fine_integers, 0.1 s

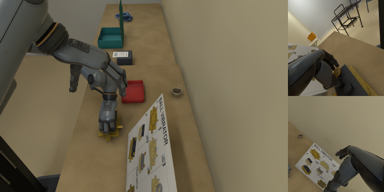R 483 -148 474, 0 0 -100, 100 0 0, 96, tips 17 -13 122, 29 106 123, 6 107 125, -18 107 121. L 450 57 64, 1 0 -100, 21 98 0, 33, tips 17 -22 123, 26 -71 124, 6 -71 124, -13 -40 66. Base. Camera 553 -529 778, 9 73 -68, 99 -12 -1
48327,-14822,47356,22212,22202,-2,9600,1684,-1273,12193,2906,10597,12349,560,10700,12461,-1797,10679,12108,44976,5671,6432,3290,31190,-30,3305,1676,-2170,12341,2576,-7138,12436,560,-7112,12426,-1309,-3998,6643,0,0,0

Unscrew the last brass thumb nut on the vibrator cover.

48324,-14864,47353,22219,22212,7,9600,1682,-1267,12195,2905,10593,12350,560,10697,12462,-1797,10676,12109,44880,5631,6516,10798,29500,-120,3257,1668,-2140,12339,2619,-7140,12435,560,-7065,12434,-1330,-3998,6583,-2,4,-2
